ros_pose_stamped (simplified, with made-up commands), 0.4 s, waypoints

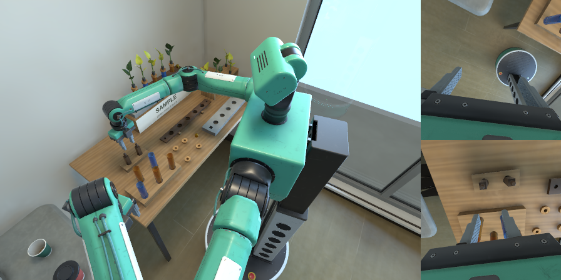R 677 42 1047, 0 0 -100, -19 -98 0, 42. L 365 434 1222, 0 0 -100, 0 -100 0, 110. Base. Camera 66 548 1852, 23 -62 -75, -94 -35 0
right_pose: {position: {x: 0.6769, y: 0.0425, z: 1.0474}, orientation: {x: -0.996, y: 0.093, z: 0.000, w: 0.000}}
right_gripper: {position: 0.0422}
left_pose: {position: {x: 0.3648, y: 0.4336, z: 1.2216}, orientation: {x: 1.000, y: 0.000, z: -0.001, w: 0.001}}
left_gripper: {position: 0.1100}
base: {forward: 0.0000, left: 0.0000, turn_left: 0.000}

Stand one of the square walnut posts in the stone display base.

right_pose: {position: {x: 0.7267, y: 0.0506, z: 0.9558}, orientation: {x: -0.992, y: 0.128, z: -0.003, w: 0.000}}
right_gripper: {position: 0.0414}
left_pose: {position: {x: 0.3647, y: 0.4337, z: 1.2215}, orientation: {x: 1.000, y: 0.000, z: -0.001, w: 0.000}}
base: {forward: 0.0000, left: 0.0002, turn_left: 0.000}
